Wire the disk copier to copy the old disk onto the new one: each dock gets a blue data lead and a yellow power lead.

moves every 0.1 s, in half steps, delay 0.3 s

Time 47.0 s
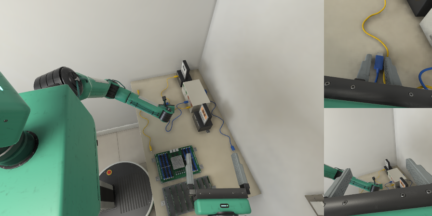C559 R531607277498507600600500502110e504681181 L507754411505562579600500493026e421687394

L498498499500500500497
hold
L498498499500500500496
L492498499500500500509
L481498500
L478502501
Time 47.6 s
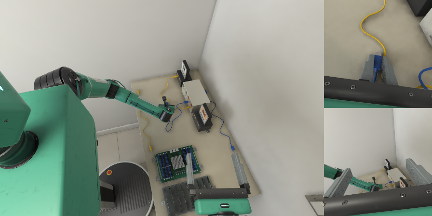C559 R531607277498507600600500502110e504681181 L507754411505561579600500493016e421687394

L487512500
L494516500
hold
L498508499
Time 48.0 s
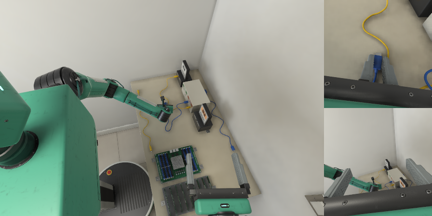C559 R531607277498507600600500502110e504681181 L504754411505561579600500493017e419687395

hold
L496508499498500499490
hold
hold
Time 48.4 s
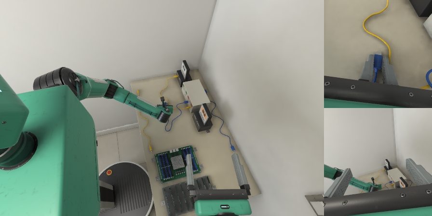C559 R531607277498507600600500502110e504681181 L504755411505561579600500494017e419687395

L498508499
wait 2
L502484507498506499500
L506460515498514499500
L511444525498524499500
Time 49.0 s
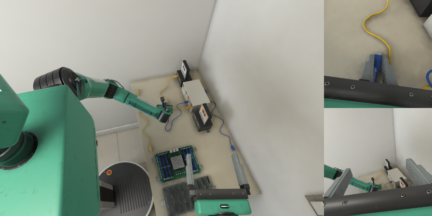C559 R531607277498507600600500502110e504681181 L504755411505560579600500494016e419687395

L511444529500534500500
L513450538503538499500
L516460546501538498500
L518472553500538500500
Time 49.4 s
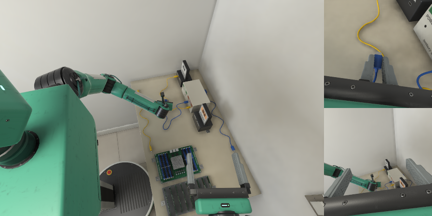C559 R531607278498507600600500502110e504681181 L506747415515562577598500481016e416683400

L518478554500538500500
L515486556501538498500
L514490558501538498500
L513494557500538500500
